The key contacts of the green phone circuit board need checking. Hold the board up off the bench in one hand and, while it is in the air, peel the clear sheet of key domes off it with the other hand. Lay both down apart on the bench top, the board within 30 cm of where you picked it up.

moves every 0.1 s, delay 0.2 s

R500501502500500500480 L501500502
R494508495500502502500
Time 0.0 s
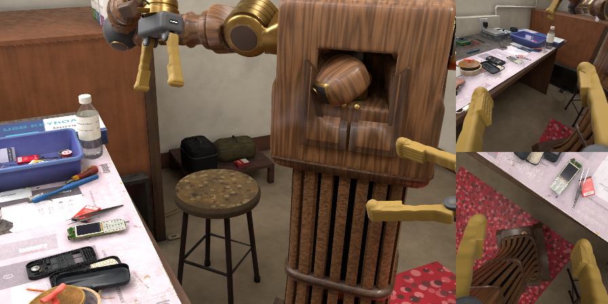C524 R466569471495591459435529571100e439556554 L548574393419511558551463578100e620511408

R482521483501507506462
R470535472502511510500
R464543466502513512489
R463549466502514514500e490457470
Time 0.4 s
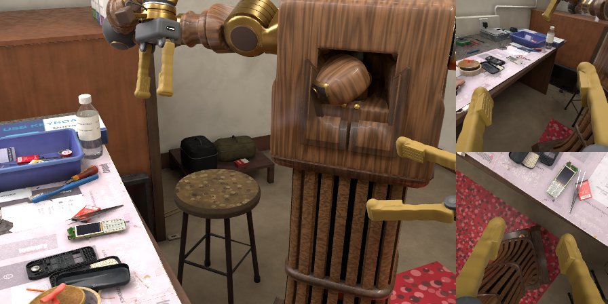C524 R463572468491591460437526573060e439556554 L548574393419511558551463578100e621511408

R466554470502515515500
R471560476502515515500
R477564481502515514500
R479565486501514514500
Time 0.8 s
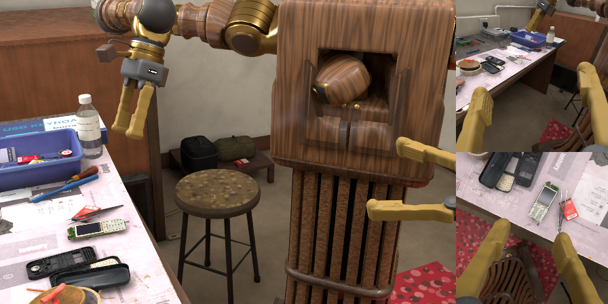C524 R452588457472590466447515583052e437546549 L548574392419511558551463578100e621511408

R478563489501514514500e496479431
R476557490501513513500e499488430
R472550491501513512500e502496433
R476537493501510510500e502500447
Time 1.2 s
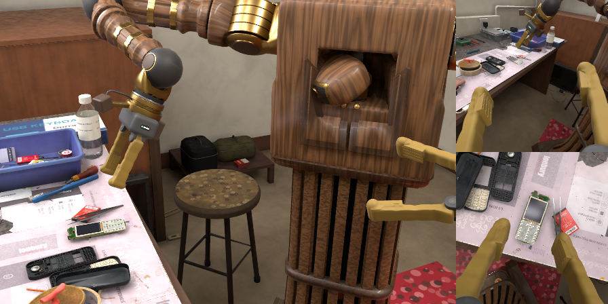C524 R445608452454585475459505591052e434538534 L548574392419511558551463578100e621511409

R484523497e503501462
hold
hold
hold
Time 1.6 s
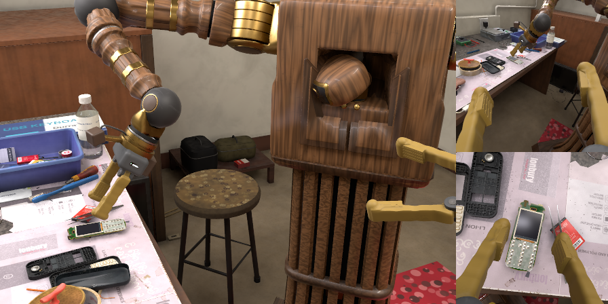C524 R438618450444580481468500595052e434538519 L548574392419511558551463578100e621511408

hold
hold
hold
hold
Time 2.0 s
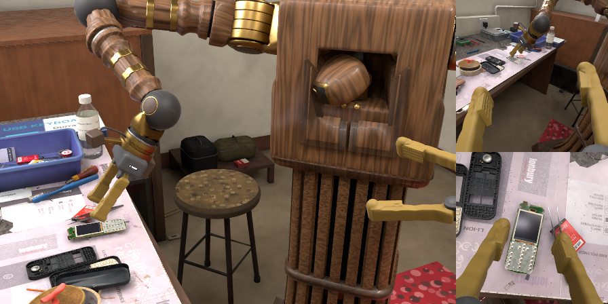C524 R437619450443580481469500595052e434538519 L548574392419511558551463578100e621511408

R500501503
hold
hold
R500500503
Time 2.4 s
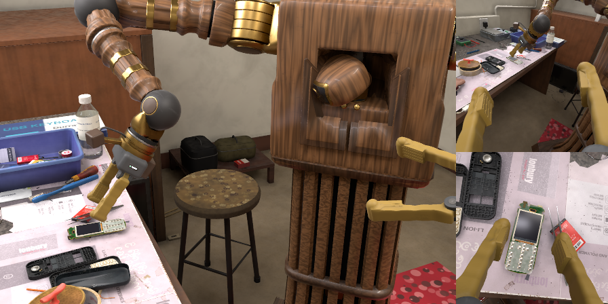C524 R437619450443580481469500595052e434538519 L548574392419511558551463578100e621511408

hold
hold
R499502501
R495511497
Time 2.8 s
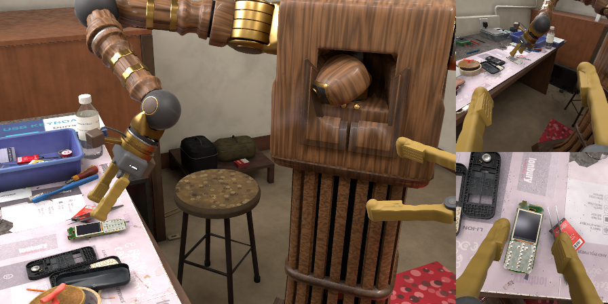C524 R437619450443580481469500595052e434538519 L548574392419511558551463578100e621511408

R490520493500501500500
R490525493
R493524496
R497518499
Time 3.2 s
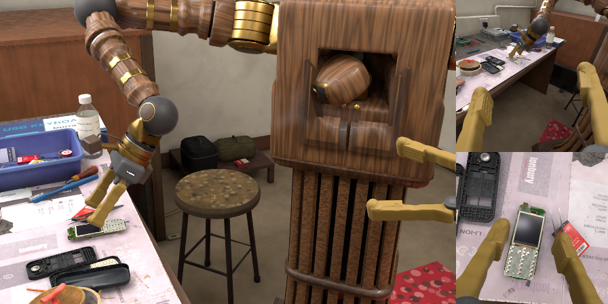C524 R435623449443580481469500595052e434538517 L548574392419511558551463578100e621511408

R500512501
R500507502
hold
hold
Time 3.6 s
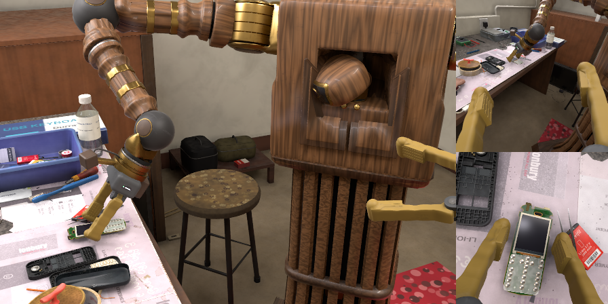C524 R434628448442580482470500595052e435540513 L548574392419511558551463578100e621511408

R501501502500500500482
hold
hold
R500500501
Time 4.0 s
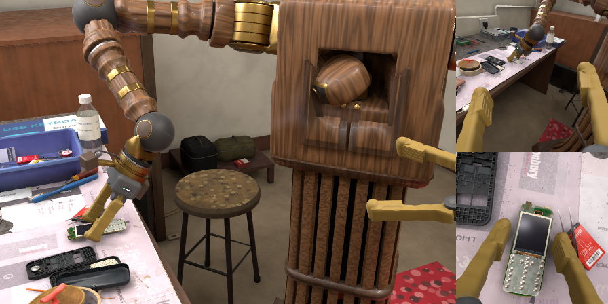C524 R434629448443580482470500595044e435540513 L548574392419511558551463578100e621511408

hold
hold
R500500502500500500490
hold
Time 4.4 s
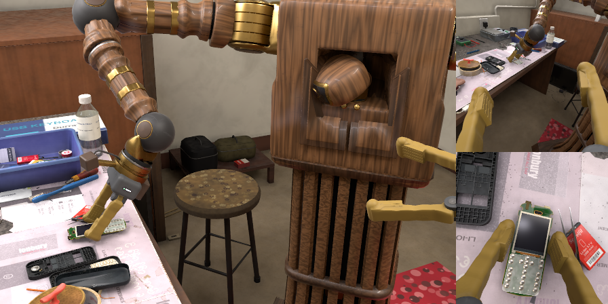C524 R434629448443580482470500595042e435540513 L548574392419511558551463578100e621511408

hold
hold
hold
R500488502 L498507503498494503495
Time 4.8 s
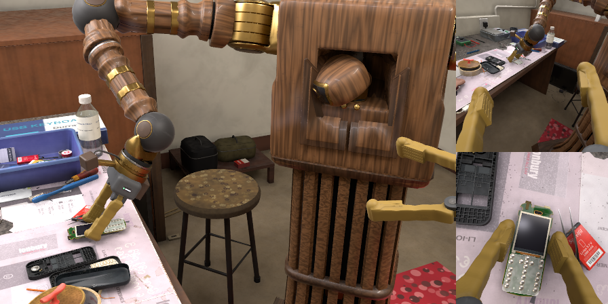C524 R434629448443580482470500595042e435540513 L548574392419511558551463578100e621511408

R500473502e501492501 L495513503496489505490
R500456502500499500500e501487509 L493519503495484507500
R501446501e501483512 L493520503494483508495
R507442497500498500500e504479503 L492521503494482508500
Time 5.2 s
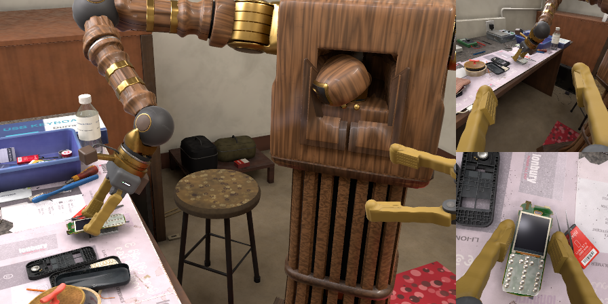C524 R434624448443580481469500595042e435539515 L547576393415510552547466582090e622512408

R514443490500498500500e506475491 L492522503493482508495
R527456478501498500500e511474463 L493521502493481508500
R538471468501498500500 L493521502494481509495
R548485460 L493521502494482509500
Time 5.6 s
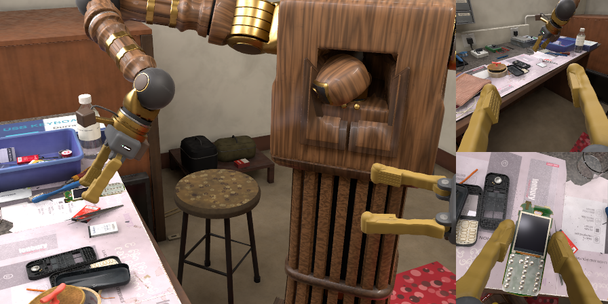C524 R437606446444580480467501595042e435534521 L544582393406504535533476591080e626515406

R552492457 L493522502494482508495
R551496458e530488426 L493521503494483508500e505540488
R549497460500498499500e531495433 L493520505495484508500e530558490
R538498469 L496515503496487506500e546566495
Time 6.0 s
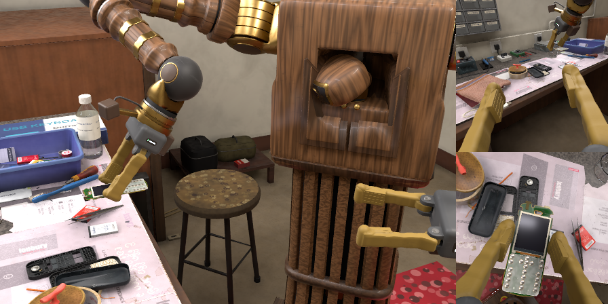C524 R450600433443580480466500594042e440525504 L542589393401496515516484597070e631523403

R524499482 Le553564502
Le542554506
Re504505490 Le533545508
R501500501 Le525541509
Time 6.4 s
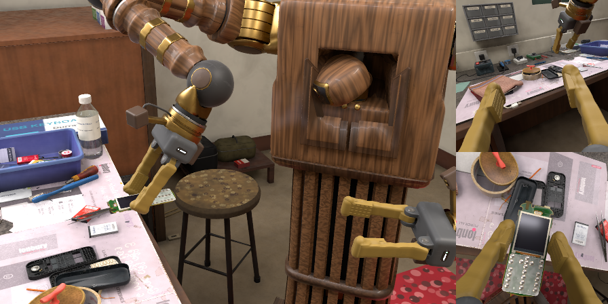C524 R462600423444580479465500594042e448522488 L540594394401490503504488599070e644540402

Le519538509
Le514537509
Le510536509
Le507535509
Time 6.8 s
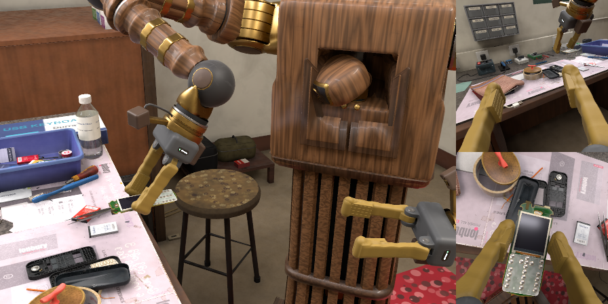C524 R462600423444580479465500594042e448522488 L540593394400490502503489599070e656554405

Le505533509
Le503531509
Le500529508
Le498528508
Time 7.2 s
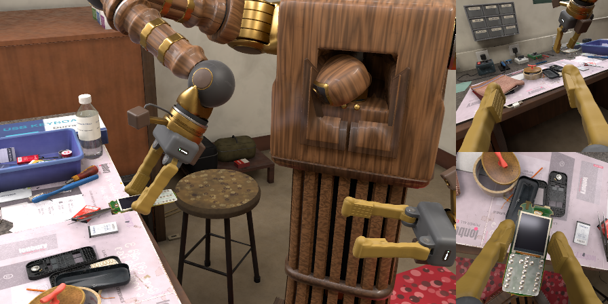C524 R462600423444580479465500594042e448522488 L540593394400490502503489599070e662564410

R503500499 L500502501499499501495e497529508
R516499487 L498507502498494503500e494538512
R532498473 L495512503496489506490e491549517
R545498462500499500500 L494517503495485508500
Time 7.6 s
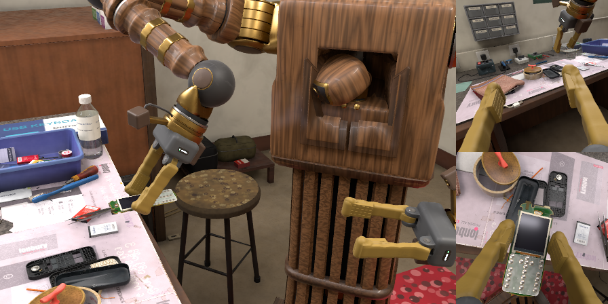C524 R462600422444580479465500594042e448522488 L540594394400490502503490599066e665573414

R552498457 L493519502494482508495
R553497456499498499500e547509448 L490518503494482509500
R554496456499498499500e548513451 L486516503494482509497
R554497456e549516455 L482512501495482508500
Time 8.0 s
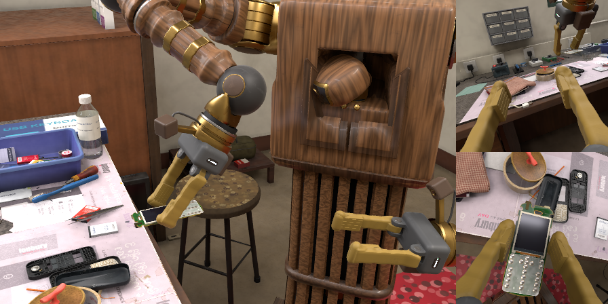C524 R473599412444580479464499593042e457521475 L538598394402484490491494599055e664590422

R554497456e552517458 L478507498496483507500
R554497456499498499500e555518461 L474501497497486506500
R551497458e554522465 L470495496497489505500
R537498470e541519475 L468490497498492504500
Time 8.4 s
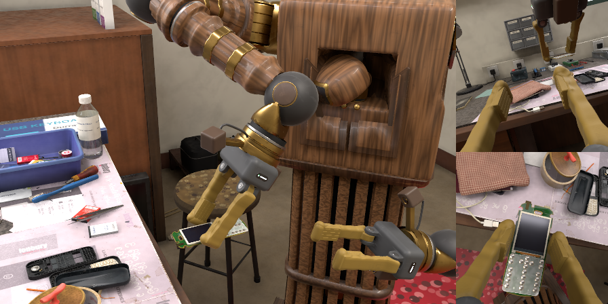C524 R491598395445581479463500593042e472523462 L532601394408473472471499596052e655612438

R521499484 L468488497498494503500
L477490499
hold
L495498501500499500500
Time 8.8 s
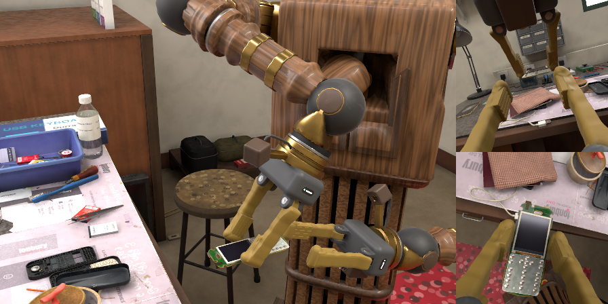C524 R502597386446581477462500593042e485526454 L522599392412468465463500593052e640622447

hold
hold
hold
hold
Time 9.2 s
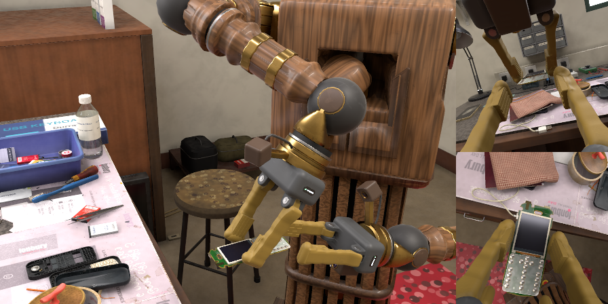C524 R502597385446581477462501592042e485526453 L519598392413468464462500592052e636623448

hold
L501500503
L501501503
L501501503
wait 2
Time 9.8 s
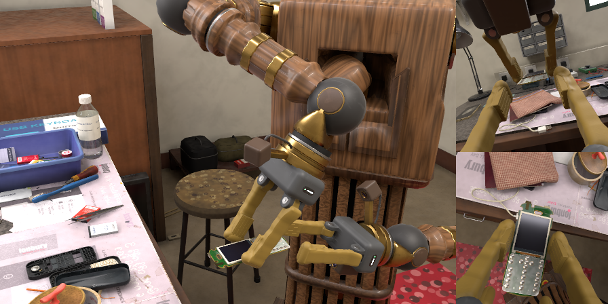C524 R502597385446581477462501592042e485526453 L519598392413468463462500592052e636623448

L496498500
L491496498499500499500
L490496498
L492497498
hold
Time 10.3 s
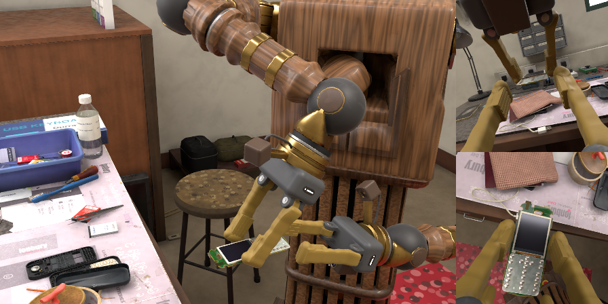C524 R502597385446581477462501592042e485526454 L519597392413468464461500592052e635623448

hold
hold
L500500502500500500481
hold
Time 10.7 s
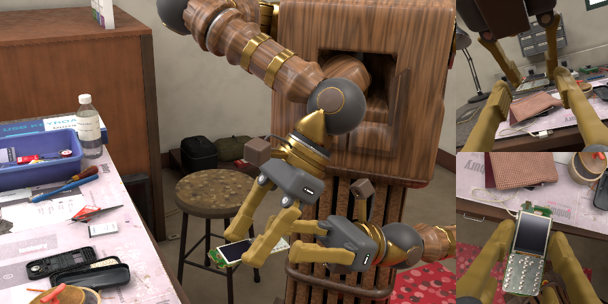C524 R502597385446581477462501592042e485526454 L517596391412468464461501592052e633623446

hold
hold
hold
hold
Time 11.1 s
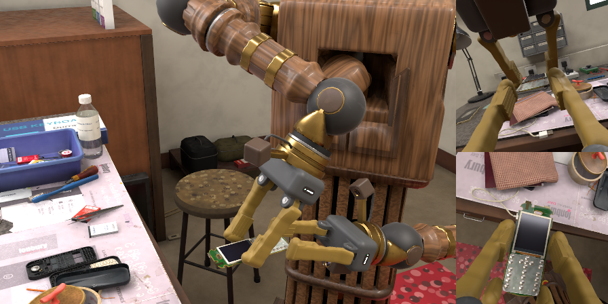C524 R502597385446581477462501592042e485526454 L516596391412468464461501592039e633623446

L500499502501500498490
L501498502502500495500
L502496503504500492500
L503495503504500490500
L505494504504500490500
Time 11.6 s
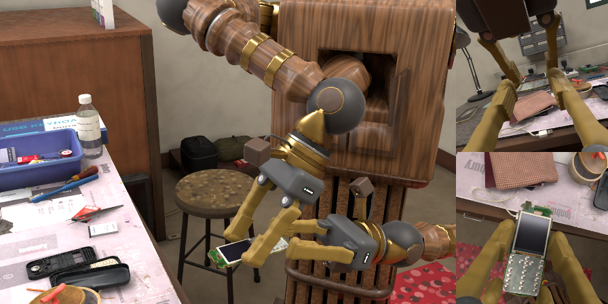C524 R502597385446581477462501592042e485526454 L516596391412470463461501592039e633623446

L507494504504500491500
L510495507502500495500
L515496509500500500500
L521498511498500505500
